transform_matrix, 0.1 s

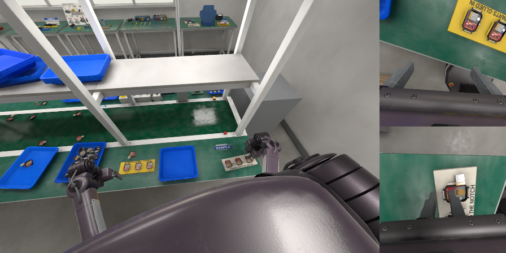R 309 -511 29, -1 0 -100, -99 15 1, 24. L 419 322 107, 0 0 -100, 0 -100 0, 110. Base. Camera 121 -25 826, 55 -21 -81, -35 -94 0
right matrix: -0.147 -0.989 -0.008 0.309 -0.989 0.147 -0.003 -0.511 0.004 0.007 -1.000 0.029; gripper: 0.024
left matrix: 1.000 0.000 -0.001 0.419 0.000 -1.000 0.000 0.322 -0.001 0.000 -1.000 0.107; gripper: 0.110
base: 0.000 0.000 0.000

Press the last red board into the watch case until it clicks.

right matrix: -0.146 -0.989 -0.006 0.309 -0.989 0.146 0.000 -0.509 0.001 0.006 -1.000 0.020
left matrix: 1.000 0.000 -0.001 0.420 0.000 -1.000 0.001 0.323 -0.001 -0.001 -1.000 0.106
